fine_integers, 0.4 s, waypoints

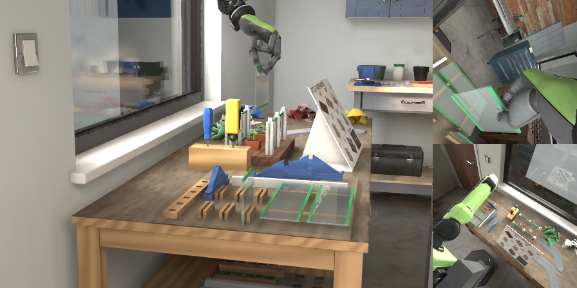R 350 -598 352, 50 2 -87, 0 100 3, 0, tips 15 38 124, 24 54 125, 7 53 125, -10 39 61. Base. Camera 1833 -309 451, -95 -26 -19, -27 96 0
35004,-59776,35163,73,26200,351,0,1527,3813,12397,2360,5352,12511,665,5274,12526,-1025,3856,6115,0,0,0

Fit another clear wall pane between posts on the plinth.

34892,-59953,35116,79,26215,376,0,1590,4745,12080,2216,4977,12379,631,4854,12310,-1029,3934,6052,-3387,192,-1165
